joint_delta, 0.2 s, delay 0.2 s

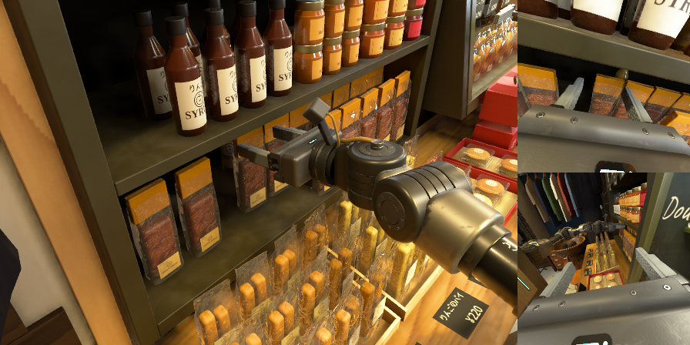R joints 73 43 -36 118 -46 20 -87, 480 -76 260, 6 100 -7, 100 -6 5, 110. L joints 79 80 -71 101 -15 -21 -88, 669 549 165, 99 0 -12, 0 -100 0, 71. Torso joints 522. Camera 266 942 476, 61 -57 -55, -71 -71 -4

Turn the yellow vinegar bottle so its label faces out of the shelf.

L497479501499503484496500
